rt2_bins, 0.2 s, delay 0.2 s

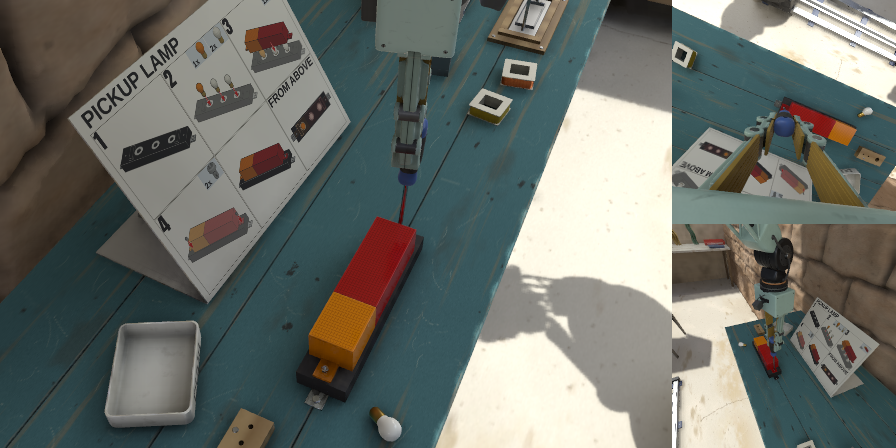R 828 399 204, 0 0 -100, -26 97 0, 30. Camera 623 1045 801, 28 -60 -75, -90 -43 0

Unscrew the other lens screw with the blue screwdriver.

0 127 128 130 128 128 98 255
